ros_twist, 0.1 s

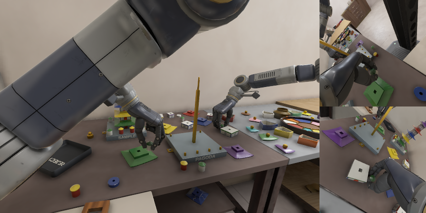R 467 -182 20, -1 0 -100, -9 100 0, 22, tips 15 29 124, 24 66 125, 6 66 125, -10 40 66, -22 39 60. L 297 229 77, 0 0 -100, 29 96 0, 11, tips 15 -33 124, 23 -58 126, 7 -60 125, -10 -43 56, -22 -41 51. Camera -125 319 334, 92 -27 -29, -28 -96 1

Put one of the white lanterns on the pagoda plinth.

right_twist: {linear: {x: -0.002, y: 0.004, z: -0.001}, angular: {x: 0.00, y: 0.00, z: 0.00}}
right_gripper: {position: 0.015}
right_thumb: {thumb_x: 0.000, thumb_y: 0.011, thumb_z: 0.000}
right_index: {index_x: 0.000, index_y: -0.011, index_z: 0.000}
right_middle: {middle_x: 0.000, middle_y: -0.009, middle_z: 0.000}
right_ring: {ring_x: 0.000, ring_y: 0.000, ring_z: 0.000}
right_little: {little_x: 0.000, little_y: 0.000, little_z: 0.000}
left_twist: {linear: {x: 0.180, y: -0.016, z: 0.080}, angular: {x: -0.01, y: -0.03, z: 0.65}}
left_gripper: {position: 0.000}
left_thumb: {thumb_x: 0.000, thumb_y: 0.000, thumb_z: 0.000}
left_index: {index_x: 0.000, index_y: 0.000, index_z: 0.000}
left_middle: {middle_x: 0.000, middle_y: 0.000, middle_z: 0.000}
left_ring: {ring_x: 0.000, ring_y: 0.000, ring_z: 0.000}
left_little: {little_x: 0.000, little_y: 0.000, little_z: 0.000}
